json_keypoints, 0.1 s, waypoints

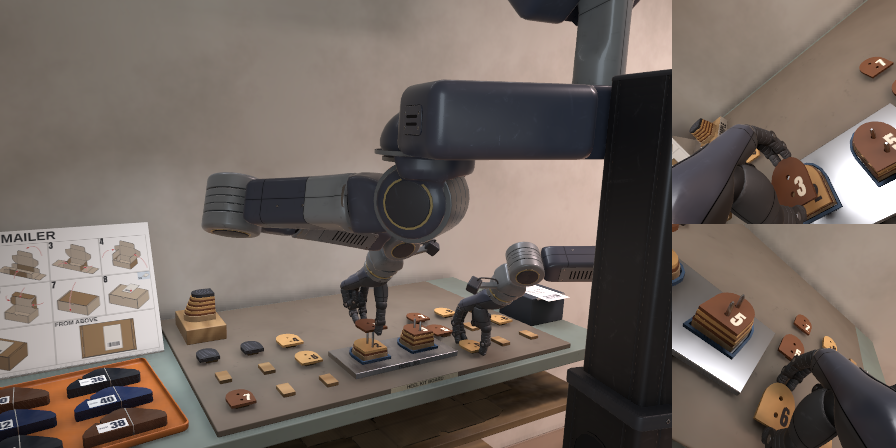R 447 -73 29, 2 1 -100, 97 24 2, 52, tips 15 12 125, 24 79 126, 6 79 125, -10 40 66, -21 39 59. L 438 169 99, 2 -1 -100, -96 -27 -2, 55, tips 15 -10 124, 24 -80 126, 6 -80 125, -10 -43 56, -22 -42 51. Base. Camera -574 486 497, 96 -23 -18, -23 -97 1
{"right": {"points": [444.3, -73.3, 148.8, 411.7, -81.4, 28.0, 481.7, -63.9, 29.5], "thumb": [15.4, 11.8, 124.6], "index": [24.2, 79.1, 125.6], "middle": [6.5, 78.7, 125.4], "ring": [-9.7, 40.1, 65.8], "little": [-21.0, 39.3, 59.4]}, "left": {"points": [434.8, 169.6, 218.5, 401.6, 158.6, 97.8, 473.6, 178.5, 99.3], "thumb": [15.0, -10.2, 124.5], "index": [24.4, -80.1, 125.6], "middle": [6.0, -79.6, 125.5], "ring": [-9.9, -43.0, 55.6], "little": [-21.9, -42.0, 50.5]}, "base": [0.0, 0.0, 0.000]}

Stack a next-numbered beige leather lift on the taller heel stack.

{"right": {"points": [444.1, -73.7, 149.3, 419.3, -79.3, 28.6, 474.2, -66.0, 30.0], "thumb": [15.3, 18.6, 123.6], "index": [23.3, 75.2, 124.6], "middle": [6.5, 74.8, 124.5], "ring": [-9.7, 40.0, 65.8], "little": [-21.6, 39.3, 59.5]}, "left": {"points": [435.0, 169.8, 209.3, 409.0, 160.8, 88.7, 466.6, 176.7, 89.9], "thumb": [16.0, -32.3, 121.5], "index": [22.9, -68.2, 124.2], "middle": [6.0, -68.7, 123.1], "ring": [-10.0, -43.2, 55.5], "little": [-21.5, -42.1, 50.4]}, "base": [-0.3, -0.2, 0.000]}
